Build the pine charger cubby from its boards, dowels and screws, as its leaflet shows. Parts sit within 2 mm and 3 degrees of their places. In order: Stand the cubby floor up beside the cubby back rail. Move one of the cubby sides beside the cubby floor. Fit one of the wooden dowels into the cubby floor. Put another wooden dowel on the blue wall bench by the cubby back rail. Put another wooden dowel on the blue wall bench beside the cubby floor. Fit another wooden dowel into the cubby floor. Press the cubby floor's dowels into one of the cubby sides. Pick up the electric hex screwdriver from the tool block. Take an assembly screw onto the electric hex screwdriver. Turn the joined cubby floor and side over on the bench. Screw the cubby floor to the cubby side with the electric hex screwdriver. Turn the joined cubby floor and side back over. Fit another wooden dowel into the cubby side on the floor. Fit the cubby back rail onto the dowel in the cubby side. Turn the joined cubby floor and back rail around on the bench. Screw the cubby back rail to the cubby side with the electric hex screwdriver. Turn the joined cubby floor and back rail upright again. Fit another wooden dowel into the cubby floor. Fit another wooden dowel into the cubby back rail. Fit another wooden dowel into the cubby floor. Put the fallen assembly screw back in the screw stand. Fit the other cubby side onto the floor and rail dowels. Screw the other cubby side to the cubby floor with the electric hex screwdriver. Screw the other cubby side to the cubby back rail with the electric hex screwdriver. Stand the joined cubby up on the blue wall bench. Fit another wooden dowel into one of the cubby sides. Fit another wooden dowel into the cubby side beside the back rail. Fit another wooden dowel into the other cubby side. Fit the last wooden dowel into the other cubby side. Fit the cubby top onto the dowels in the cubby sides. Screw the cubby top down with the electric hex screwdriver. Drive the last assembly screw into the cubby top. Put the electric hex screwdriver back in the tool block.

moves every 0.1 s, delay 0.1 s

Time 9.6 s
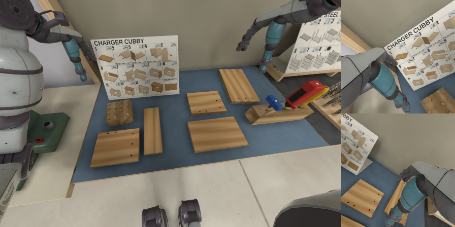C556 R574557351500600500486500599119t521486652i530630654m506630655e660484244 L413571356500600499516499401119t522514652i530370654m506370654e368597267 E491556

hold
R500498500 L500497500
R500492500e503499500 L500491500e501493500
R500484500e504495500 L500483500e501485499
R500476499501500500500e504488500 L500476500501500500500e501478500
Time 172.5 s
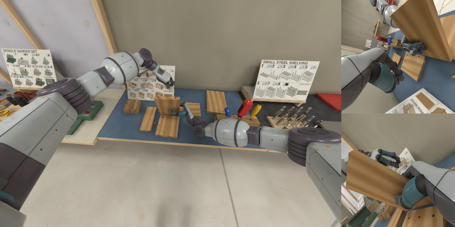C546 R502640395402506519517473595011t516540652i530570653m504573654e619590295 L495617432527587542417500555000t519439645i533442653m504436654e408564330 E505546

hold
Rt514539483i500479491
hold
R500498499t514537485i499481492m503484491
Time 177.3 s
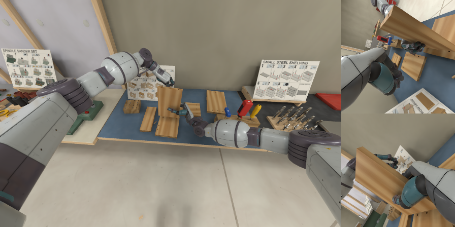C546 R502637394402492516517490598012t522539653i529573654m506570653e619591294 L495617432527587542417500555000t516446647i533442654m504436655e408564330 E505546

Lt504483492i500508495m502508495
Lt505490496i505504499m503507497
R500499501500501498500 Lt504497498i504499501m503504498
R501499503498502496500 Lt501505501i500491504m502502500
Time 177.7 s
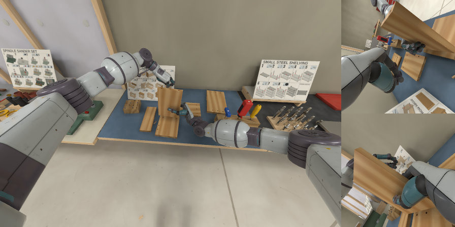C546 R502637394402492516517490598012t521539653i529572654m506571653e619591294 L495617432527587542417500555000t516441646i533448650m503435655e408564330 E505546

R502499504498502497500 Lt500510503i500489504m501501500
R501499502499501498500
hold
Li499499501
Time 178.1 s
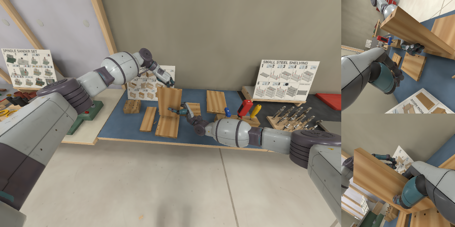C546 R503637396402496518519491598012t521539653i529572654m506571653e620591293 L495617432527587542417500555000t517448648i533437655m505435655e408565331 E505546

Lt502486495i498510496m501505497
Lt505472488i497520490m501510494
Lt506467484i497523487m501512493
R500498499 Lt505476489i501516491m501509495
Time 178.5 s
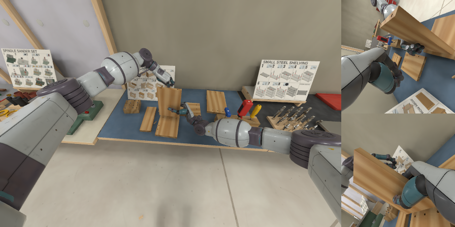C546 R503637396402497518519491598012t521539653i529572654m506571653e620591293 L495617432527587542417500555000t516445648i530440653m505436654e408564330 E505546

Lt506484493i505511495m502507497
Lt505491496i506506498m502504499
Lt504499499i506502500m502502500
Lt501507502i501495503m501500501
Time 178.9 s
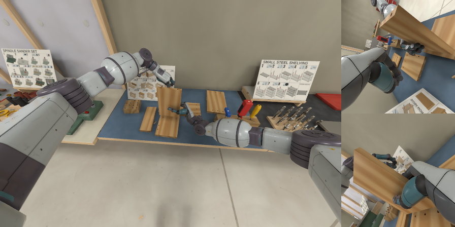C546 R503637395402497518519491598012t521539653i529572654m506571653e621591293 L495617432527587542417500555000t516443647i532442652m503435655e408564330 E505546

R500499501500499501500 Lt500509502i500493503m501499500
R502497504500496502500 Lt500507502i500495502m500499500
R504496507501494502500 Lt500496499i499504498m500502499
R503496505501495501500 Lt503479492i498513493m501508496
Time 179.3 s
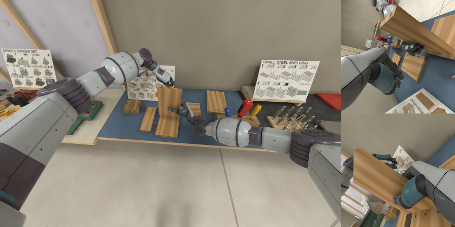C546 R503637396401495516517491598012t521539653i529572654m506571653e620590294 L495617432527587542417500555000t517451649i532438655m505434655e408564331 E505546

Lt506466484i498521488m501513493
R501499500 Lt506472487i498516490m501510494
R501499500 Lt505483492i499508496m502508496
R501499500 Lt506490496i504504499m503506498
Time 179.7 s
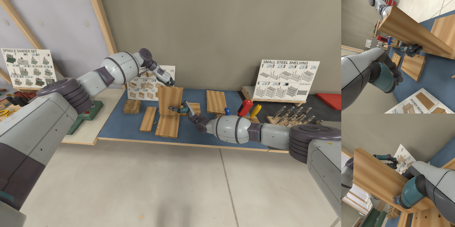C546 R504636397401494512512490599012t521539653i529572654m506571653e619587296 L495617432527587542417500555000t514442647i528445651m502436654e408564330 E505546

R502499499499501499500 Lt505497498i504499501m502504498
R504498499499502499500 Lt501504501i501493503m501501500
R504497499500502500500 Lt500510502i500490504m501499500
Lt500509503i501491504
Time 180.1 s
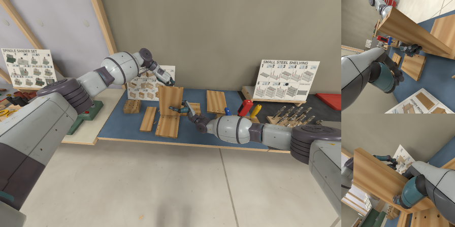C546 R505636397401496513514491599012t521539653i529572654m506571653e620587295 L495617432527587542417500555000t516443647i532444652m503435655e408564330 E505546

hold
Lt502495499i499504498m500503499
Lt504478492i498516492m501508496
Lt507466484i497523487m501513493
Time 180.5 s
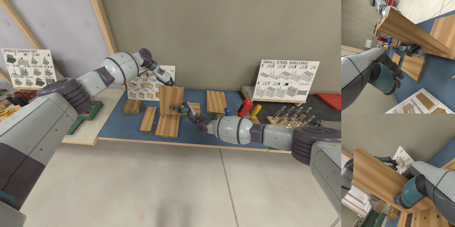C546 R505635397401495514515491598012t521539653i529572654m506571653e621588295 L495617432527587542417500555000t517450649i533436655m505434655e408564330 E505546

R500501500499501499500t504524492m500493497 Lt505472487i497517491m501511494
R499503502498502499500 Lt504483493i499508496m502508496
R499505502 Lt505490496i503505499m503506498
R499505502 Lt504497499i504500501m503504499
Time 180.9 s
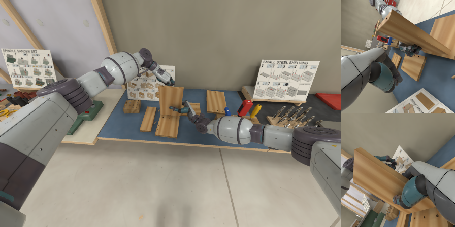C546 R505636397401496515516492598012t521539653i529572654m506571653e621588294 L495617432527587542417500555000t514441647i528444651m502435654e408564331 E505546

R500506501 Lt501505501i500493503m501502499
R500506500 Lt500510503i500491504m501500500
Lt500510502
R501501500 Lm500500501
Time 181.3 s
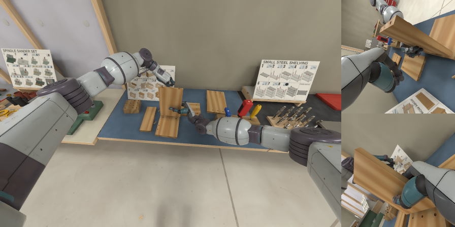C546 R505639398401496516516492598012t521539653i529572654m506571653e619590294 L495617432527587542417500555000t517443647i533441653m504435655e408564330 E505546

Lt499504501
R500500500 Lt502486495i498511495m500505497
Lt505471489i496521490m501511494
Lt506466484i497523487m502512492
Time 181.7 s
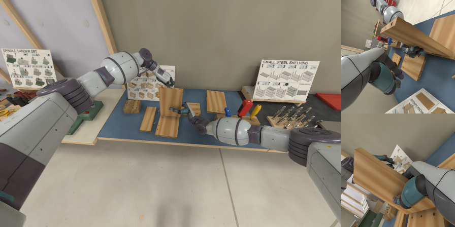C546 R505639398401496516516492598012t521539653i529572654m506571653e619590295 L495617432527587542417500555000t517449649i533438655m504435655e408564330 E505546

R500500499 Lt505477490i499516492m502509495
R501503495 Lt507484494i505511495m502507497
R501505492 Lt506492497i506507498m502505498
Lt504499499i506502500m501502499
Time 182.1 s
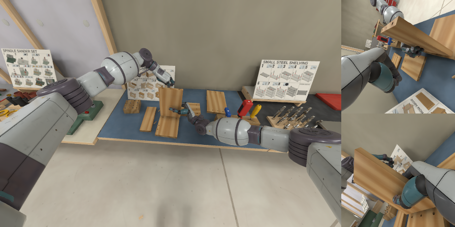C546 R505640397401496516516492598012t521539653i529572654m506571653e620590294 L495617432527587542417500555000t514443648i526439653m504435655e408564330 E505546

Lt501507501i501495502m501500500
Lt500509502i500494502m500499500
Li500495502
Li499498501
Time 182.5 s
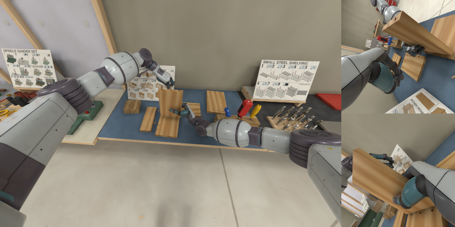C546 R505640396401496516516492598012t521539653i529572654m506572653e620591294 L495617432527587542417500555000t517447648i533437655m504435655e408565331 E505546

R500499499 Lt503486496i498510496m501505498
R499496498 Lt505471488i497521489m501511494
R498495498499501500500 Lt506466484i497523487m502513493
R497495498498502500500 Lt506474487i501519490m502510494
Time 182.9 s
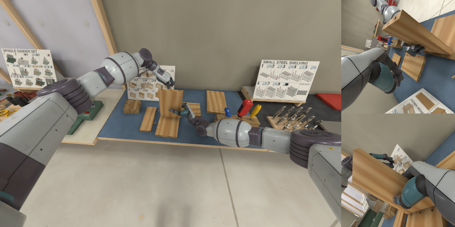C546 R505640395401497516516492598012t521539653i529572654m506572653e620591293 L495617432527587542417500555000t517445648i529439654m504436654e408565331 E505546

R497497497497502500500 Lt507481491i505515493m502507496
R497498496497502500500 Lt506488495i506510497m502505498
R497499497498502500500 Lt504496498i504505499m501502499
R497499498498502500500 Lt501505501i498493503m501500500
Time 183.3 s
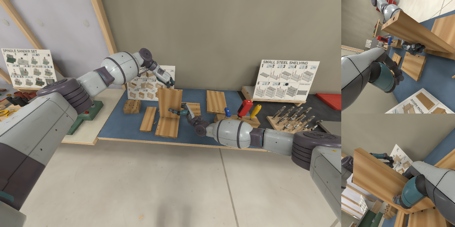C546 R504639394402497519519496598012t521539653i529572654m506572653e622592291 L495617432527587542417500555000t518441647i534445651m504436654e408564331 E505546

Lt500511503i499490504m500499501
Lm500499501
hold
Lt501496499i499505498m501503499
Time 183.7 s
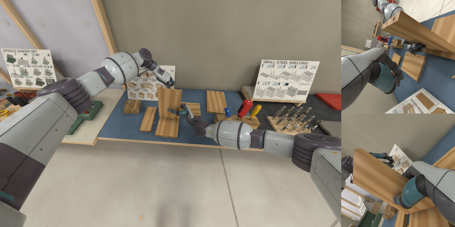C546 R503639394402498520520497598012t521539653i529572654m506572653e622593290 L495617432527587542417500555000t518448649i533436656m504434655e408564330 E505546

Lt504478492i498516492m501508495
R501500501 Lt506466484i497524487m502513492
R501502502 Lt505472487i497517490m501510494
R501503502 Lt504483492i498510495m501507497
